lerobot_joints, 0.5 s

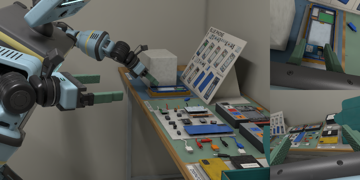R joints 15 48 68 138 -73 63 -5, 373 -396 297, 85 53 -7, 52 -85 -8, 110. L joints 111 99 -90 119 -132 43 53, 499 544 58, 73 17 -66, 23 -97 0, 39. Torso joints 337. Base. Camera 471 -1390 585, -3 96 -28, 100 3 1
{"right_j1.pos": 15.4, "right_j2.pos": 48.2, "right_j3.pos": 67.7, "right_j4.pos": 137.8, "right_j5.pos": -73.2, "right_j6.pos": 63.2, "right_j7.pos": -5.1, "right_grip.pos": 100, "left_j1.pos": 110.5, "left_j2.pos": 99.0, "left_j3.pos": -89.9, "left_j4.pos": 119.0, "left_j5.pos": -131.6, "left_j6.pos": 42.7, "left_j7.pos": 53.3, "left_grip.pos": 35, "t1.pos": 336.9, "forward.pos": 0.0, "left.pos": 0.0, "turn_left.pos": 0.0}

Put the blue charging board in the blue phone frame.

{"right_j1.pos": 15.4, "right_j2.pos": 48.2, "right_j3.pos": 67.7, "right_j4.pos": 137.8, "right_j5.pos": -73.3, "right_j6.pos": 63.2, "right_j7.pos": -5.1, "right_grip.pos": 100, "left_j1.pos": 109.7, "left_j2.pos": 99.2, "left_j3.pos": -90.7, "left_j4.pos": 118.6, "left_j5.pos": -132.2, "left_j6.pos": 40.6, "left_j7.pos": 53.0, "left_grip.pos": 31, "t1.pos": 336.9, "forward.pos": 0.1, "left.pos": 0.2, "turn_left.pos": 0.0}
